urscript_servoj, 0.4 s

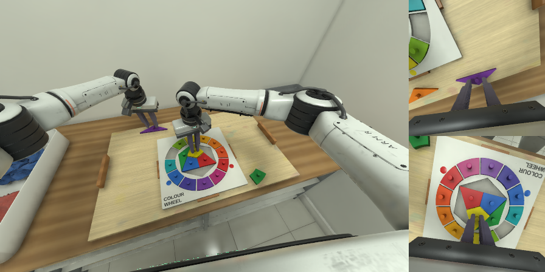R joints 81 11 -90 75 -98 87 -130, 501 -18 52, 0 -1 -100, -25 97 0, 12. L joints 86 16 -98 44 -91 70 25, 676 178 57, 21 -2 -98, 9 100 0, 32. Torso joints 357. Base. Camera 148 -11 524, 66 -9 -74, -14 -99 0
servoj([1.4144, 0.1835, -1.5701, 1.3027, -1.7109, 1.5106, -2.2735]) # right
rq_move(231) # right
servoj([1.4983, 0.2735, -1.7094, 0.7684, -1.5934, 1.2203, 0.4278]) # left
rq_move(191) # left
set_torso([0.357])
set_base([0.000, 0.000, 0.0000])

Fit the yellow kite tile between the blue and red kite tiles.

servoj([1.4017, 0.1811, -1.5782, 1.2948, -1.7205, 1.4972, -2.2767]) # right
rq_move(255) # right
servoj([1.4707, 0.2625, -1.7132, 0.7442, -1.5996, 1.1939, 0.4185]) # left
set_base([0.000, 0.000, 0.0002])
